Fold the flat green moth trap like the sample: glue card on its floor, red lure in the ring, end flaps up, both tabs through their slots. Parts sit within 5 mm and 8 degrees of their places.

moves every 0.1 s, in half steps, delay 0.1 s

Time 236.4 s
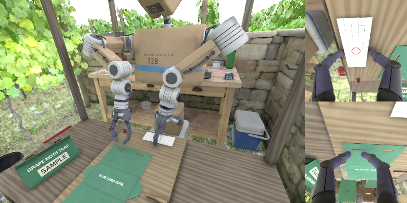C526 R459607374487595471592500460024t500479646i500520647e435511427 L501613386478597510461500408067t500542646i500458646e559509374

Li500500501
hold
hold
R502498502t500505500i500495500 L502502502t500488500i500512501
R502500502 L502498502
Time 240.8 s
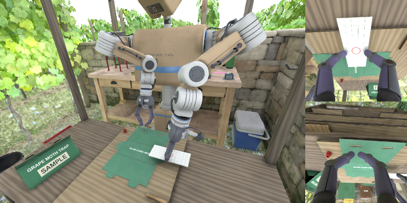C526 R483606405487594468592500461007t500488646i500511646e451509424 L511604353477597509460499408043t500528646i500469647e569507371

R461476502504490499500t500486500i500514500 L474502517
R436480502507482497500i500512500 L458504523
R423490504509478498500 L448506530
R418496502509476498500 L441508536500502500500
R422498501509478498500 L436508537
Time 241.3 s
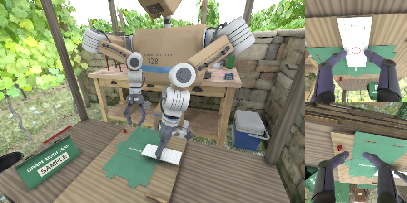C526 R470603404492596472596501474033t500475646i500525647e436506427 L502606357478597509460500408043t500528646i500469647e563509373

R436506502507482497500 L436506537
R452512504505486497500 L439506536
R473508502502492498500 L443502535
R492502500502496500500 L448500530
R502498500e505496497 L462504522
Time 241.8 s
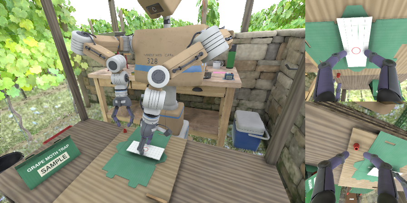C526 R457605404497597476599499486034t500474646i500525647e418506435 L485608365478597510460500409043t500528646i500469647e548514379

Re502496498 L474508517
L487506512500502502500
hold
hold
hold
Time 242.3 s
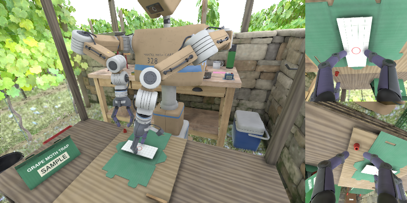C526 R457605404497597476599500486034t500474646i500525647e419506435 L480610368478597510459500409043t500528646i500469647e542516384

hold
hold
R504496501 L506498499
hold
R504496501
L503496503
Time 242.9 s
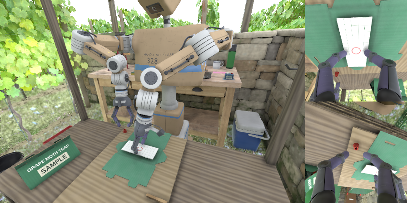C526 R458605404497597476599500486034t500474646i500525647e419506435 L480610368477597510459499409043t500528646i500469647e543516383

hold
hold
L503504503
L502512502
L501514504
L503510505
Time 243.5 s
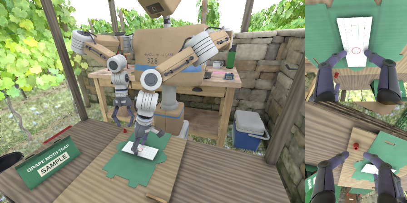C526 R458605404497597476599500486034t500474646i500525647e419506435 L480612368477597510459499409043t500528646i500469647e542517383

L504504501500498500500
L504500501
hold
hold
R502506500t500505500i500495500 Lt500493498i500512497
R502514500 Lt500498499i500506498
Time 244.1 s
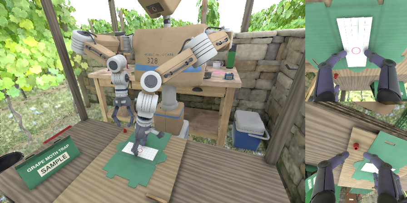C526 R458605404497597476599500486034t500475646i500525647e419506435 L480612368477597510459500409043t500528646i500469647e542518384

R502520500t500505500i500495500 L503494503t500504500i500499500
R502520500t500505500i500495500 L503486503t500507500i500496500
R502520502t500505500i500495500 L504472501
R502516502t500505500i500495500 L506462501500498498500
R502512502t500505500i500495500 L515456497505484497500
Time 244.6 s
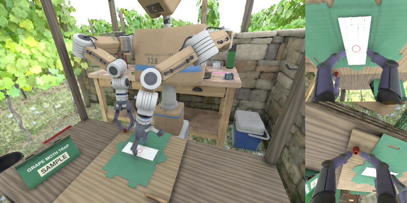C526 R458611404497597476599500486018t500483646i500517647e419510434 L480609368478597509460500408052t500535646i500466646e542517383

R502508502t500505500i500495500 L526458492509464496500
Rt500505500i500495500 L542472485513442495500
R504500501t500502499i500497499 L553488481516428493500
Rt500504498i500492497 L562498477521416490500
Rt500508496i500488494 L563498473521410490500
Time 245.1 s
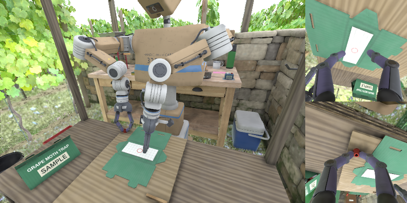C526 R458612404497597476599500486011t500487646i500514647e419512434 L489603364478597509502510401053t500535646i500465646e551513378

R502492502t500509496i500488495 L566498472523404491500e556514471
R504480501t500509496i500488495 L565498473521408490500e552510477
R511464488500498500500 L562498477521412490500
R519454471500494500500 L553500481518422492500
R528462455500490500500e530470486 L544512485516438493500
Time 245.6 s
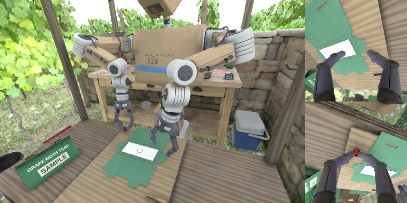C526 R459608402497597476599500487009t500488646i500513646e420510434 L505603357478597510574523436053t500535646i500465646e566516371

R537478445500488500500 L531518488511454494500
R544490432500486500500 L518514494505476497500
R545496428500484500500 L506504499500492498500
R547498424498482500500
R545498428498484500500 L499498504500500500500
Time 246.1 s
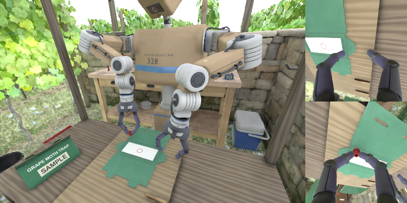C526 R469604386500597477600500499009t500488646i500513646e431507429 L510606355478597510589524461053t500535646i500465646e572520370

R544502432498486500500
R538510439498486500500
R531518452498488500500 L501496504
R520520465498492500500
R510514484
